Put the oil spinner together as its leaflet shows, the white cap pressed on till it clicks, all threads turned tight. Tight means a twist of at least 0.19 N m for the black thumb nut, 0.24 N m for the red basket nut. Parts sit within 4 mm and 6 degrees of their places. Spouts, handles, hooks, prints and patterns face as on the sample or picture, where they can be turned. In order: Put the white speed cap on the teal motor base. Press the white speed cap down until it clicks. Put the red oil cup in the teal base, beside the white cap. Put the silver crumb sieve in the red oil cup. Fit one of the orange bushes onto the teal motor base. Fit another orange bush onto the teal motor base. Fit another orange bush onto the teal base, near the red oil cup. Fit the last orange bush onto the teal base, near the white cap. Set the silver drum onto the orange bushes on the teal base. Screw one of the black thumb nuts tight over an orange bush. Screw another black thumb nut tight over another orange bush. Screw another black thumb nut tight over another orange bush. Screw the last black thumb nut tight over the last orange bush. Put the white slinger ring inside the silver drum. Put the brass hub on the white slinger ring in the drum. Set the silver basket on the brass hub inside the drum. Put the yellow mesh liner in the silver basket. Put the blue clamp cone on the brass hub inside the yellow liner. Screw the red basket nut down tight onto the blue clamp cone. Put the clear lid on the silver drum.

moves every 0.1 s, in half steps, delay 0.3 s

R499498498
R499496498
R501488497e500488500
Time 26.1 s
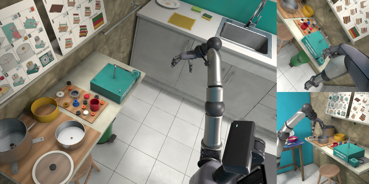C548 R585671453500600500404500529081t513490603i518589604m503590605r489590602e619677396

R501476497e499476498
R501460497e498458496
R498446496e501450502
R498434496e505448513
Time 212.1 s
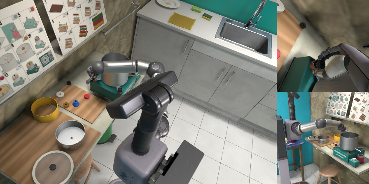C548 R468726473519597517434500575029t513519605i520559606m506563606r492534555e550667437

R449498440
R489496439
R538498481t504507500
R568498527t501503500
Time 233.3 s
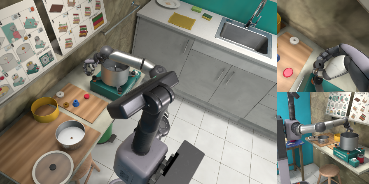C548 R463712469494598481416505554020t512521605i520553606m505554605r491536549e555674439

R565426473499462499500
R545446482499472499500
hold
Rt501506499i499496499m500498500
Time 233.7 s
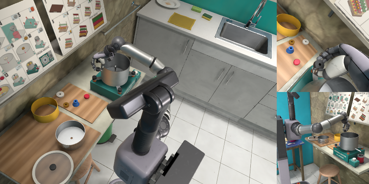C548 R476697464499598480405505530020t512521605i520553606m505554605r491536549e564673437

hold
R500498497r500499501
R500498497m500498499
B500499500
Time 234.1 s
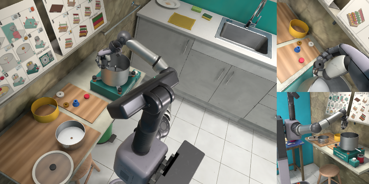C548 R482691462502598480402505518020t512521605i520553606m505555605r491536549e566673437

B501493502
B503483506
B505469510
B507457513
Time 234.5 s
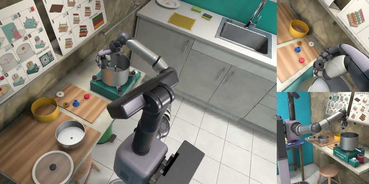C548 R482691462502598479402506518021t512521605i520553606m505555606r492535549e566673437

B509447516
B510440519
B511436521
B511434521
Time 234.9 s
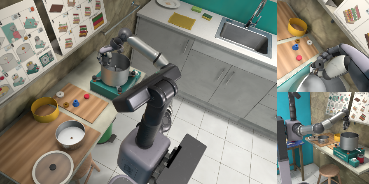C548 R484690470502598480401506516021t512521605i520553606m505555605r492535550e569673448

B512435520
B511439519
B510446517
B507455515
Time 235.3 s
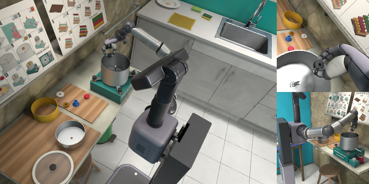C548 R488691491503598480401506510021t512521605i520553606m505555605r492535550e574673472

B506465511
B503478507
B502491503
hold
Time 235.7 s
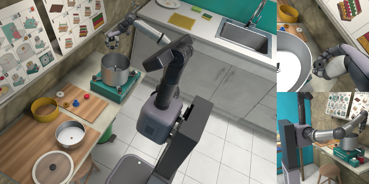C548 R491691509505598480400506505021t512521605i520553606m505555605r492535550e577672495

hold
hold
hold
hold
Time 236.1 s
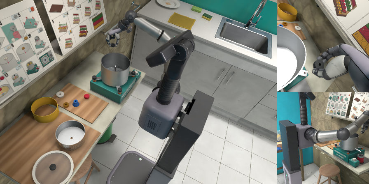C548 R491691513505598480400506504021t512521605i520553606m505555605r492535550e578672501

hold
hold
R497516500500494500500
R495538504500486500500
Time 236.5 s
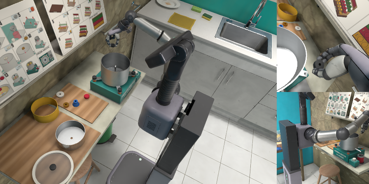C548 R491691513505598480400506504021t512521605i520553606m505555605r492535550e578673500

R492570509500474500500
R488594514500466500500
R487612515500460500500
R487616515500458500500
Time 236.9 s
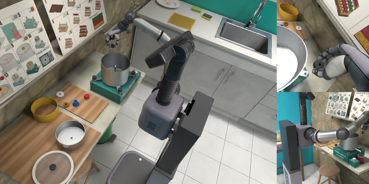C548 R491693513505598480400506501021t512521605i520553606m505555605r492535550e578673501

R487602513500464500500t500507499
R490578510501472502500t500508498i499495499
R494548505501482502500t500509498m500497499r500501499
hold
